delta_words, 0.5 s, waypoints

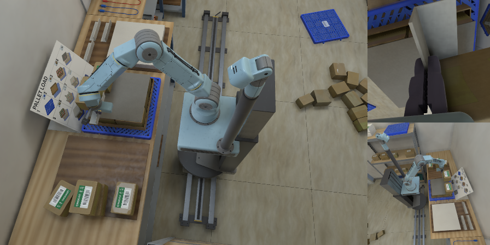R -407 1148 542, -9 100 2, -99 -10 12, 2. Base. Camera 1391, 0 92 39, 100 0 0

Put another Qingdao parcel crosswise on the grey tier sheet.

R left 1 down 47 away 1 tipright 3 close 2 B500500500
